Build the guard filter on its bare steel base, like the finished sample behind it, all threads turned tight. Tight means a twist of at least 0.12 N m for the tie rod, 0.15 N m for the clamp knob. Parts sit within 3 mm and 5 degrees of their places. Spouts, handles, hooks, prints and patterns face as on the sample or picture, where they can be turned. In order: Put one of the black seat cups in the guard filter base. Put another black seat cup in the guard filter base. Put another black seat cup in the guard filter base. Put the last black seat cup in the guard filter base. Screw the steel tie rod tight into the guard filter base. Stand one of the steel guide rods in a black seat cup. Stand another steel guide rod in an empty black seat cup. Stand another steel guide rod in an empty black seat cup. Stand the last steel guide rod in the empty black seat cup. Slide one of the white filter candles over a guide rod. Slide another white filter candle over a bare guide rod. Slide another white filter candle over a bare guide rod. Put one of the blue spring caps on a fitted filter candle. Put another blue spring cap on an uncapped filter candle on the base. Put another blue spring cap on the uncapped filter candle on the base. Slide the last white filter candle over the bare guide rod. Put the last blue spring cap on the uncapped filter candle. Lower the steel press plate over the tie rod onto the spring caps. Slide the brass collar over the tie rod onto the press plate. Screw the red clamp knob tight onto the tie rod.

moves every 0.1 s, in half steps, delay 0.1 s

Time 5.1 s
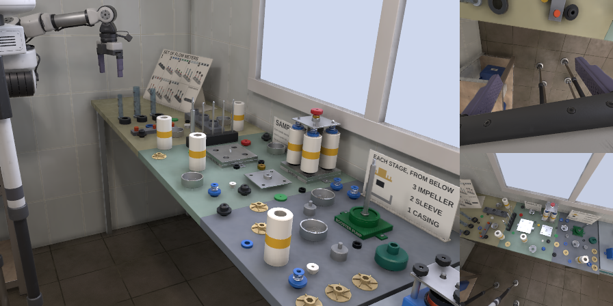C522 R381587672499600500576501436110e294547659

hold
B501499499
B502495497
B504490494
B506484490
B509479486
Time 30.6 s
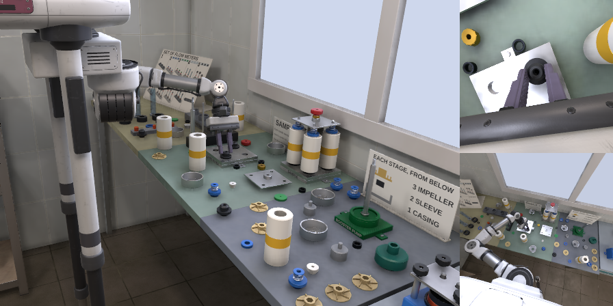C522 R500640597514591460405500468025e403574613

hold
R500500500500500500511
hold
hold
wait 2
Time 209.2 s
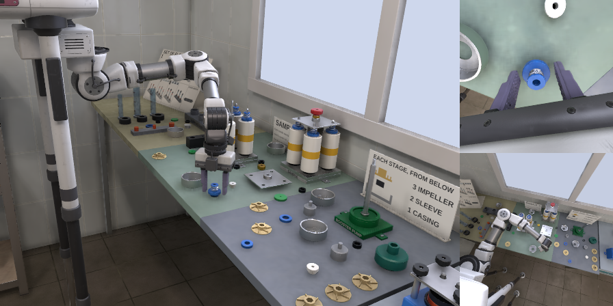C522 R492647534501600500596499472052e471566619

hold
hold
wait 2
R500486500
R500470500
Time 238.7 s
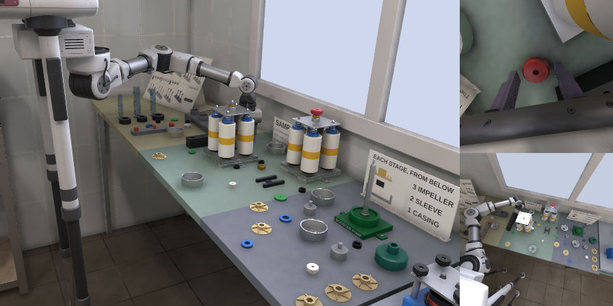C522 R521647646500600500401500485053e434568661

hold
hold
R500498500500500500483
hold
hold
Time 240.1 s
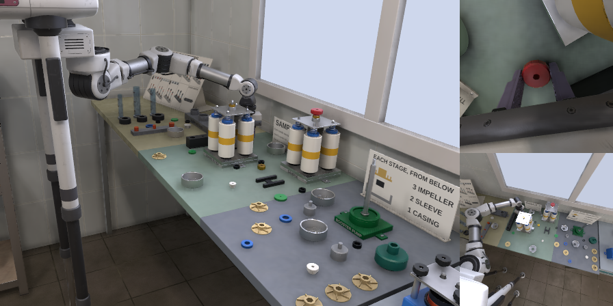C522 R520648647500600500401500485039e434568661

R500456500
R500448500
R500438500
R500432500
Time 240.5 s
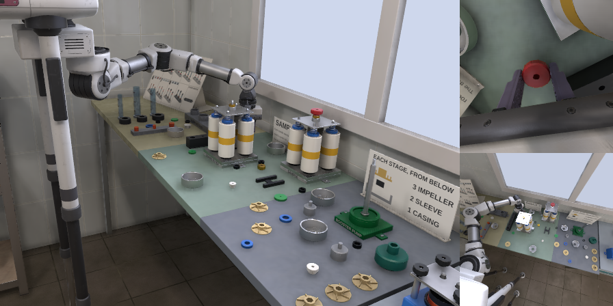C522 R521639647500600500401500485039e433563661

R499420497
R497410494
R493400487500498500500
R490398481499496502500
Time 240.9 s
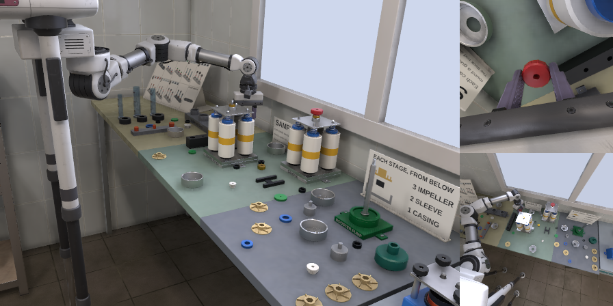C522 R520623646500600500401500485039e431554660

R488398473499496502500
R484402463499494502500e490456490
R479406456500494500500e489476496
R476410450500492500500e489478496
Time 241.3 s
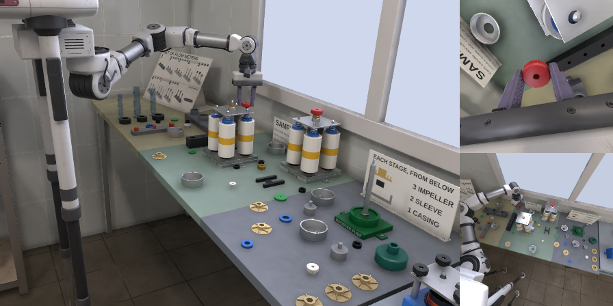C522 R517602640500600500402500481039e429545658

R472416443500492500500
R470420435499492502500
R465432428499490502500e497482494
R464442422499488502500e497490496
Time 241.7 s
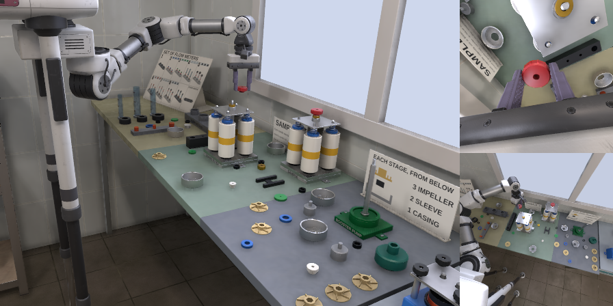C522 R512586628500600500403500476039e427539656

R465464428499490502500
R469480437499492502500
R478500453498494499500
R486514472498496499500
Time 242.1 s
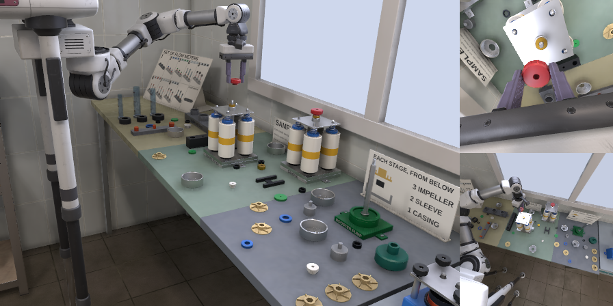C522 R505579614500600500405500469039e426536655

R495514488
hold
R500500500
hold
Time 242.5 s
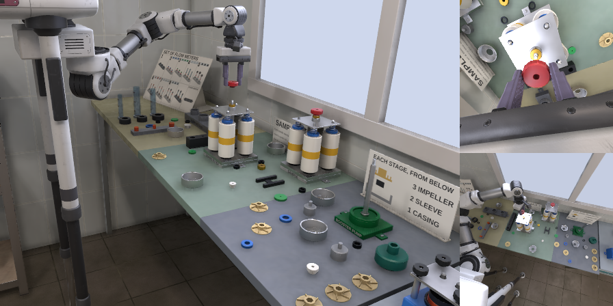C522 R504581612500600500405500468039e426537656

hold
hold
R504514497
R504530497
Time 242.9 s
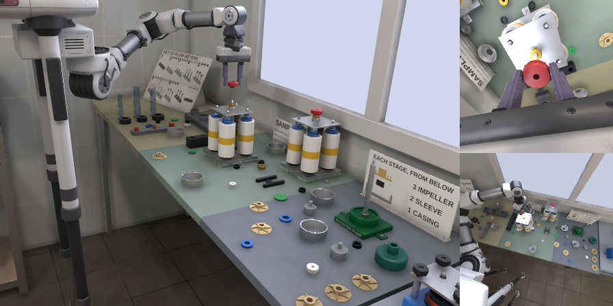C522 R504581612500600500405500468039e426537656

R504550497
R501558498
R501550498
R500534500
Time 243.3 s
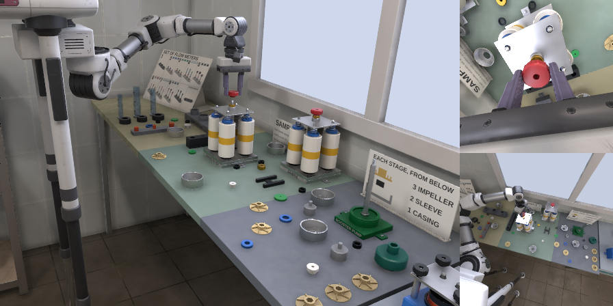C522 R504592611500600500405500468039e427541657

R500522500
R500520500
R500512500
hold
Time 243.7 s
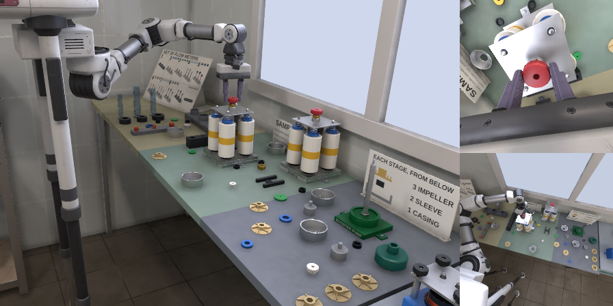C522 R504595611500600500405500468039e427542658

hold
R500506500500546500504e506522506
R500506500500592500500
R500506500500618500500
R500506500501620498500
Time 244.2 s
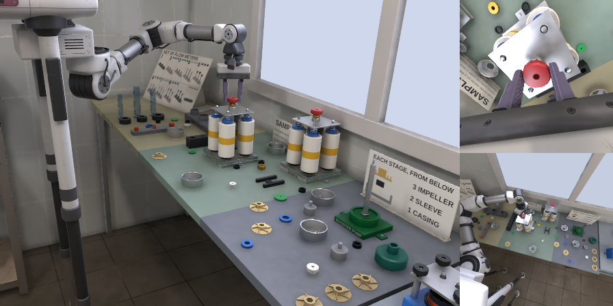C522 R504595611500600500400500507038e428547659

R500506500501620498500
R502506501501622498500
R501506498501622498500e513538505
R501504498501622498500e505518503
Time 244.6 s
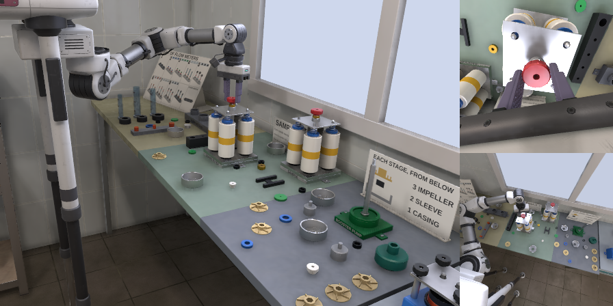C522 R504595611500600500437500578038e430553660

R501504498501622498500e499504502
R500504500500622500500
R500504500500622500500e499504502
R502504501500620500500e497496501
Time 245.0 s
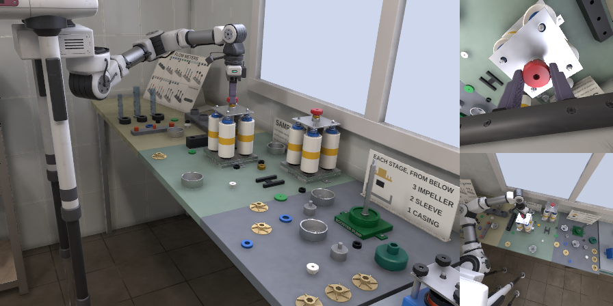C522 R504595611500600500515500599038e430554660

R501504498501620498500
R501504498501622498500e500502500
R501504498501622498500e497498501
R501504498500622500500
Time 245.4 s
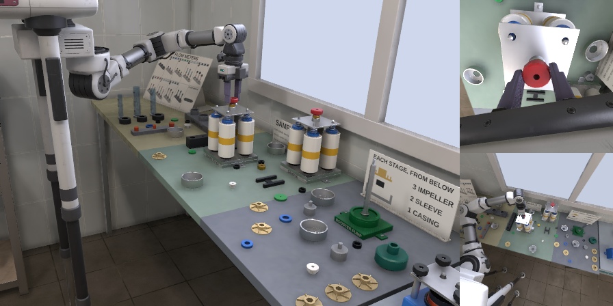C522 R504595611500600500583500556038e430554660

R501504498501622498500e503502499
R501504498501622498500e498494499
R501504498501622498500
R501504498501622498500e500500500
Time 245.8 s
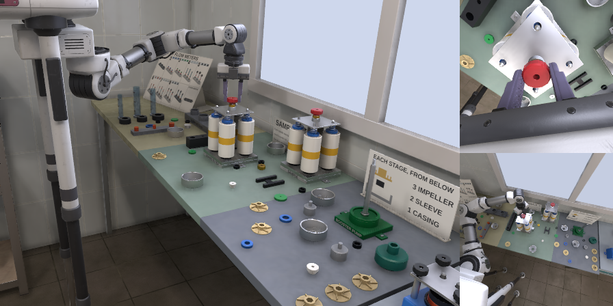C522 R504595611500600500597500477038e430554660

R501504498501622498500e497498501
R501504498499620497500
R501504498499622497500e499504502
R501504498498622499500e497496501
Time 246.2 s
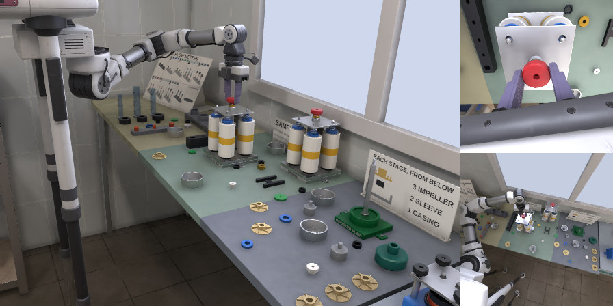C522 R504595611500600500549500413038e431554660

R500504500500622500500
R500504500500614500511
R500504500500576500500
hold
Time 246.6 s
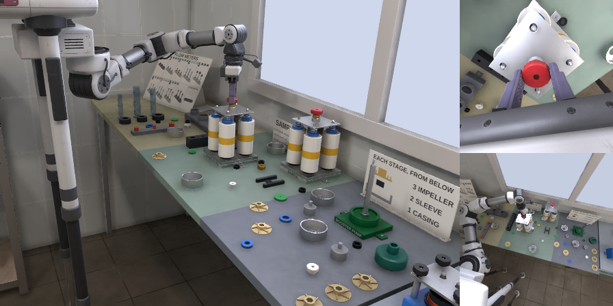C522 R504595611500600500472500404039e431556661

hold
hold
hold
R500498500500458500500
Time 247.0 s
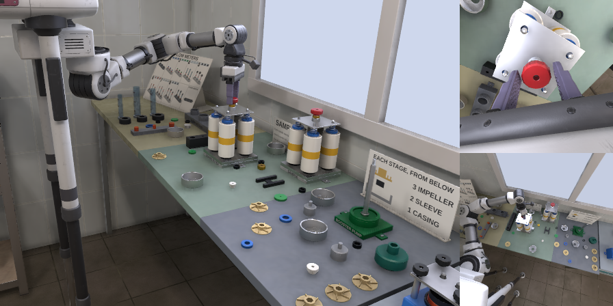C522 R504596611500600500466500406049e431556661

R500498500500414500500
R500500500500390500500
R500500500498388499500
R500500500498388499500
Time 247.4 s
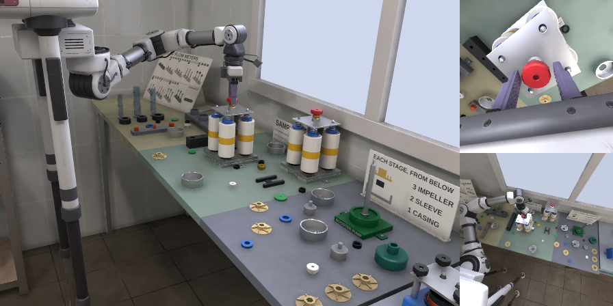C522 R504596611500600500531500405049e430552660

R500500500499388502500
R501500498499388502500
R501500498500388500500e490462490
R500500500500388500500e493480496
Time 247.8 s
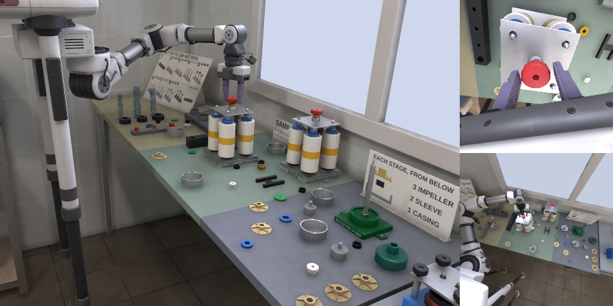C522 R504596611500600500589500454049e428546659

R499498502500388500500e498496499
R500500500497388501500
R500502500497388501500e499504502
R500500500500388500500
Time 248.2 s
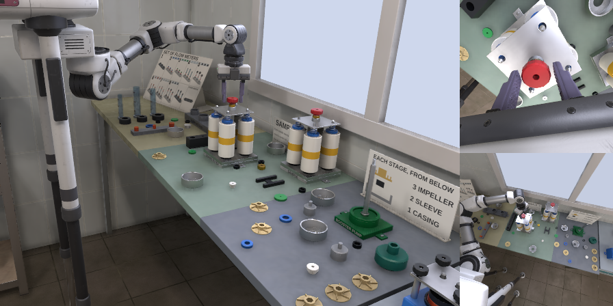C522 R504596611500600500596500529049e428544659

R500500500500388500500e498496499
R500500500500388500500e502504501
R500500500497388501500
R500500500499388502500e503508502
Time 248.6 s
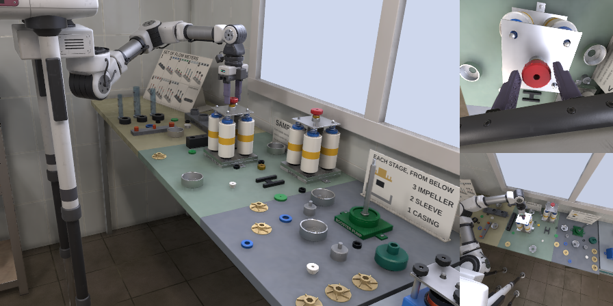C522 R504596611500600500548500588049e428544659

R500500500500386500500e500502500
R500500500500388500500e498498499
R500500500500388500500e500500500
R500500500499388502500
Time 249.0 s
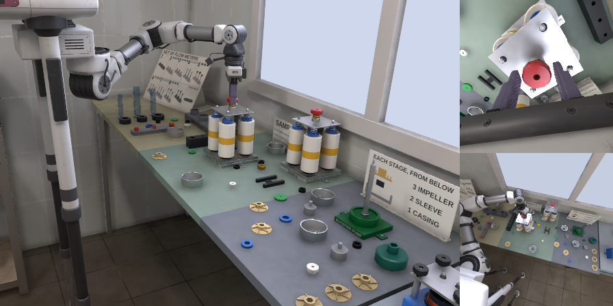C522 R504596611500600500473500596049e427544659

R500500500499388502500e503500499
R500500500500388500500e500502500
R500500500500388500500e499502502
R500500500500388500500e501506503
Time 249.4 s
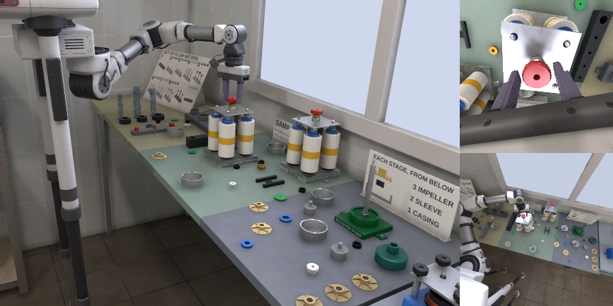C522 R504596611500600500413500550049e428544658

R500500500499394502500
R500500500500430500500
R502500501500470500500
hold
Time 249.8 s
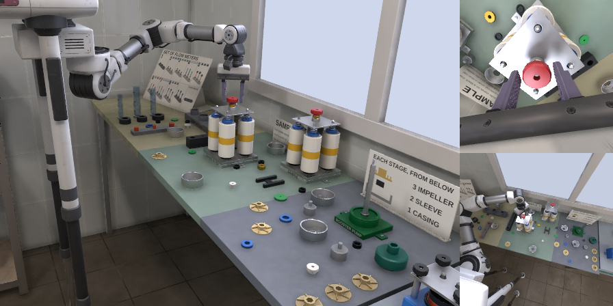C522 R504596611500600500400500501049e427543658

R500500500500500500484
hold
hold
hold
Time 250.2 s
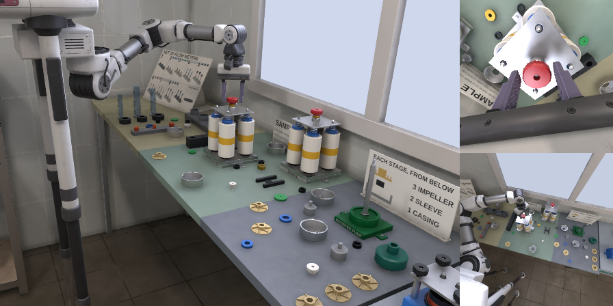C522 R504596611500600500400500501042e427543658

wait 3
R500500500500500500494
hold
hold
R500500500500544500500
R500500500500586500500
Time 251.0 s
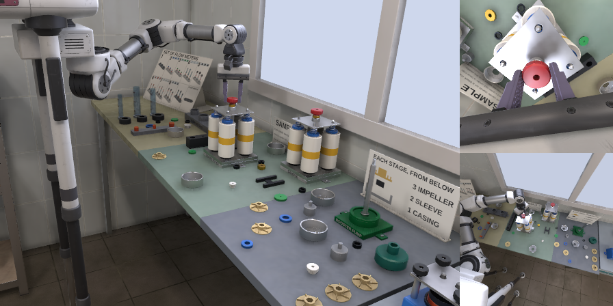C522 R504596611500600500401500510039e427544658

R500500500500610500500e511538509
R500500500500612500500
R500500500500614500500
R500500500501612498500
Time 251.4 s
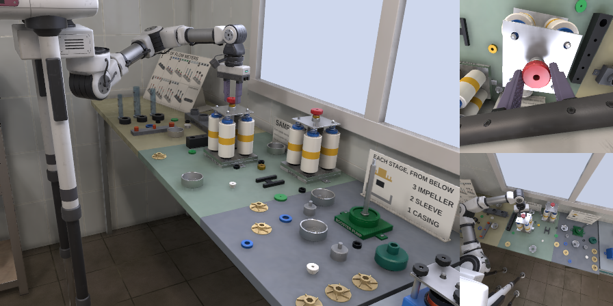C522 R504596611500600500436500577039e429551660

R500500500501612498500
R501500498501612498500e503512502
R503500499501612498500e500500500
R502500501501612498500
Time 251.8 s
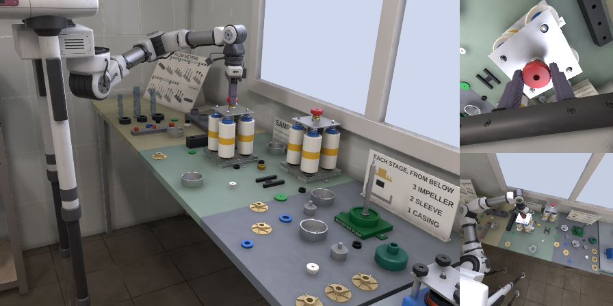C522 R504596611500600500508500600039e430554660

R500500500501612498500e504510500
R501500498501612498500e498494499
R501500498501612498500
R501500498501614498500e500500500
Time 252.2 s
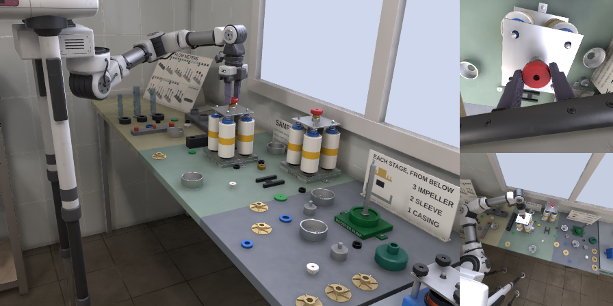C522 R504596611499600500575501566039e430554660

R503500499501614498500e498492499
R501500498501612498500
R501500498499612497500
R501500498499612497500e495496502
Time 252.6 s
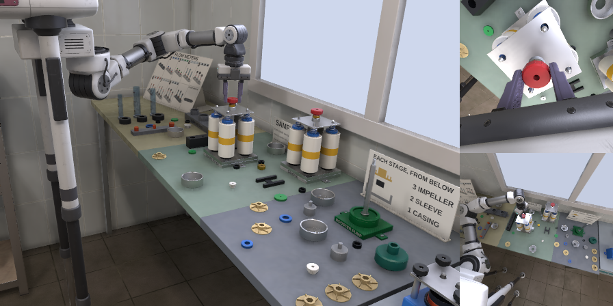C522 R504596611499600500600501494039e431555660

R501500498499612497500
R501500498500612496500
R501500498499614497500e496502503
R501500498499614497500e493488501
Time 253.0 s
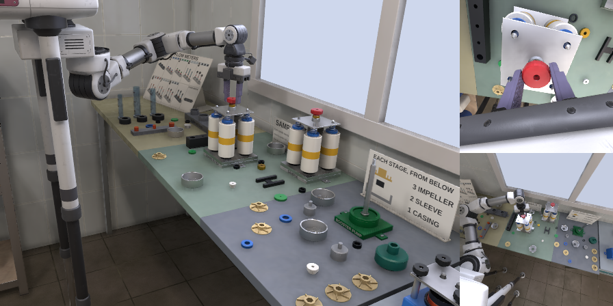C522 R504596611499600501567501426039e431555660

R501500498499612497500
R501500498498612499500
R500500500498612499500
R498500499498606499510
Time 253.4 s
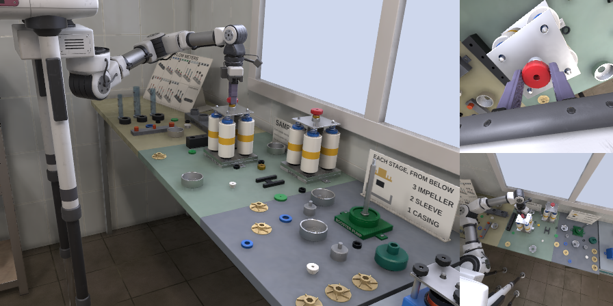C522 R504596611500600500496500400039e431557661

R498500499498570499500
hold
hold
R500498500
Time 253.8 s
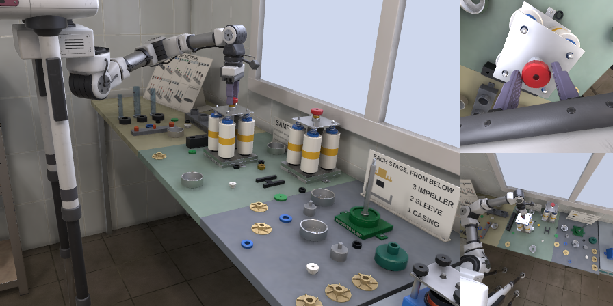C522 R504596611500600500465500406049e432559661

hold
hold
hold
R500500500500458500500
R500502500500414500500
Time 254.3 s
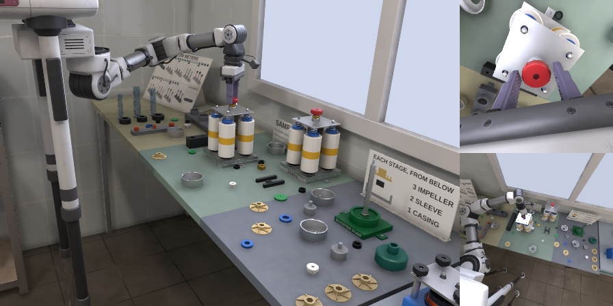C522 R504596611500600500467500406049e432558661

R500500500500390500500
R500500500499388502500
R500500500499388502500
R500500500499388502500
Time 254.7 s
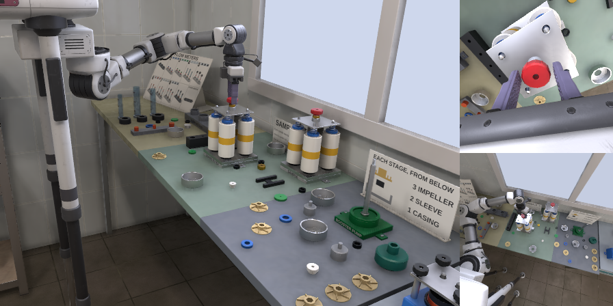C522 R504596611500600500540500408049e430553660

R500498500500388500500
R500500500500388500500
R500500500500388500500
R500500500497388501500
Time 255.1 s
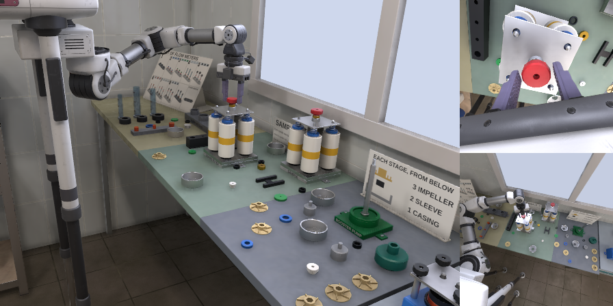C522 R504596611500600500593500462049e428547659

R500498500498388499500e493480496
R500500500500388500500e499492497
R500500500499388502500
R502500501499388502500e500502500
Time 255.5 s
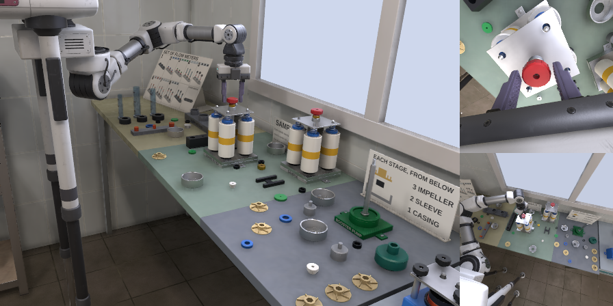C522 R504596611500600500593500538049e428544658

R502500501500386500500e500500500
R501500498500388500500e497498501
R500500500500388500500e499500502
R500500500500388500500
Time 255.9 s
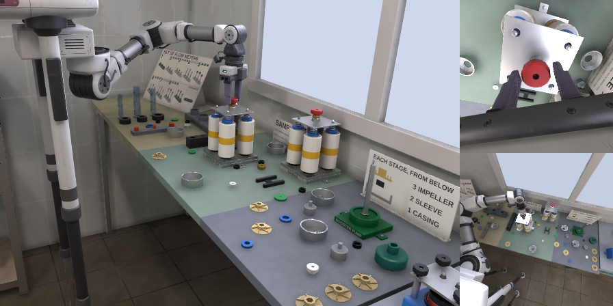C522 R504596611500600500539500592049e428544658

R500500500500388500500e501508503
R500500500497388501500e499504502
R500500500497388501500e497500501
R500500500500388500500e500500500
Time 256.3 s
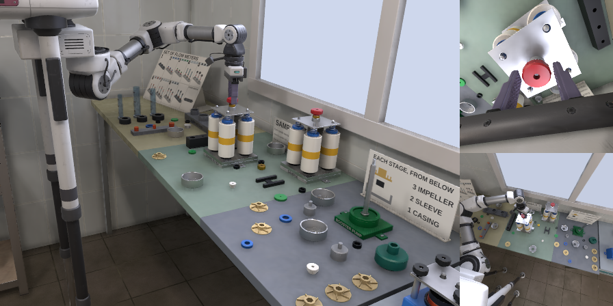C522 R504596611500600499464501593049e427544659

R498500499500388500500
R500500500499388502500e500500500
R499500502499386502500e502504501
R500500500499394502500
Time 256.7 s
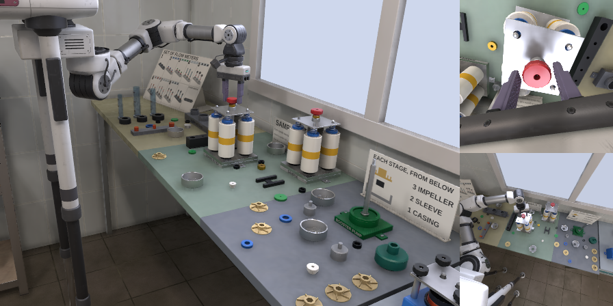C522 R504596611500600500409500541049e427544659

R500500500500430500500
hold
hold
R500500500500500500484
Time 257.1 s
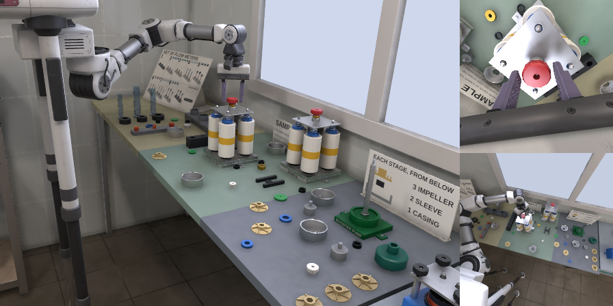C522 R504596611500600500400500501049e427543658

hold
hold
hold
hold
hold
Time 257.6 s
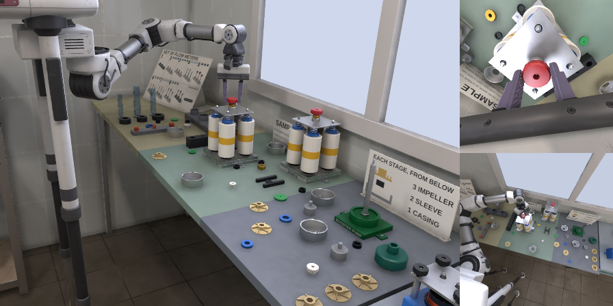C522 R504596611500600500400500501039e427542658

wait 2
R500502500500544500500
R500502500500586500500
R500502500500610500500
R500502500500612500500
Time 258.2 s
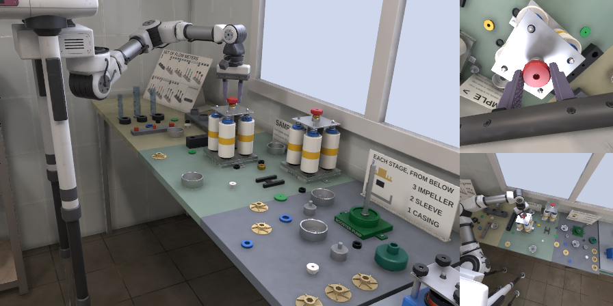C522 R504596611500600500407500537039e428546659

R500502500501614498500
R500502500501614498500e513536505
R501502498501612498500
R501502498501612498500
